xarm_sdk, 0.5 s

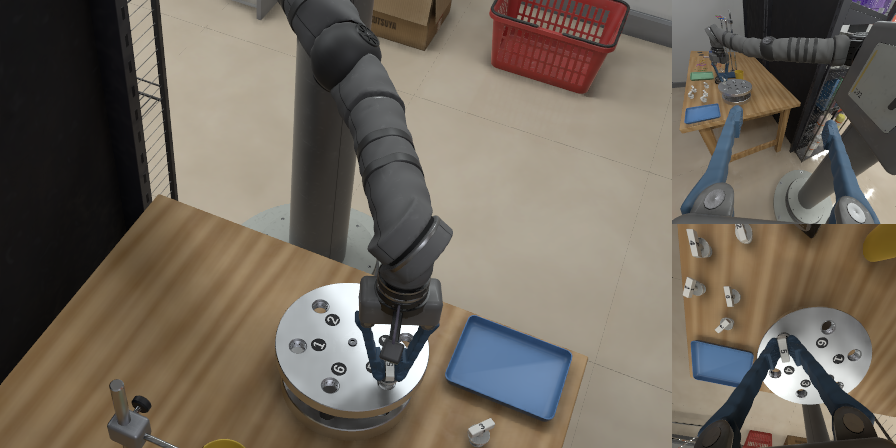R 690 -505 137, 3 -1 -100, -66 -75 -1, 10. L 355 126 389, -11 -95 -28, -99 11 -1, 124. Camera 1102 -1046 1145, -48 48 -74, 66 75 6
right.set_servo_cartesian([689.7, -504.7, 137.0, -179.3, -2.0, -41.6])
right.set_gripper_position(70)
left.set_servo_cartesian([355.0, 126.0, 388.7, -178.1, -73.6, -98.3])
left.set_gripper_position(850)

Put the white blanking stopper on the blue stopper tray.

right.set_servo_cartesian([690.1, -502.6, 151.5, -179.3, -2.0, -41.1])
right.set_gripper_position(3)
